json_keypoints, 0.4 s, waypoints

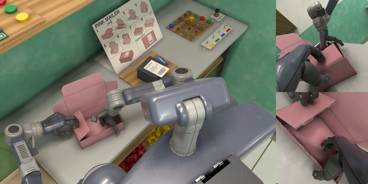R 438 8 33, -33 -3 -94, 93 13 -33, 74, tips 15 6 124, 25 100 125, 6 90 127, -10 41 67, -22 39 59. L 503 162 85, -6 -58 -81, 9 81 -58, 43, tips 15 -17 124, 23 -75 125, 7 -76 125, -10 -40 66, -21 -39 60. Base. Camera -184 289 1117, 52 -36 -78, -58 -81 -1
{"right": {"points": [477.1, 11.2, 146.3, 393.5, 1.6, 48.7, 481.5, 13.7, 17.5], "thumb": [14.7, 5.9, 123.9], "index": [24.6, 99.9, 124.7], "middle": [6.2, 90.0, 127.2], "ring": [-10.3, 40.5, 66.6], "little": [-21.8, 39.2, 59.2]}, "left": {"points": [511.0, 230.9, 182.4, 506.3, 187.2, 66.4, 500.5, 136.1, 103.0], "thumb": [15.0, -17.3, 124.1], "index": [23.4, -74.7, 124.8], "middle": [6.7, -76.3, 124.7], "ring": [-9.5, -40.4, 66.4], "little": [-21.4, -39.1, 59.5]}, "base": [0.0, 0.0, 0.000]}

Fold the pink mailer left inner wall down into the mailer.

{"right": {"points": [481.2, 10.9, 122.7, 388.3, -1.8, 33.1, 477.1, 10.0, -6.9], "index": [25.7, 99.3, 124.0], "middle": [6.2, 97.4, 125.5], "ring": [-10.4, 40.6, 66.4], "little": [-21.6, 39.1, 59.2]}, "left": {"points": [509.4, 197.3, 172.7, 506.5, 169.5, 51.6, 500.0, 112.9, 82.0], "thumb": [15.0, -17.2, 124.7], "index": [23.6, -77.0, 125.2], "middle": [5.6, -76.3, 125.2], "ring": [-10.1, -40.5, 66.3], "little": [-21.0, -38.8, 59.9]}, "base": [0.2, 0.1, 0.000]}
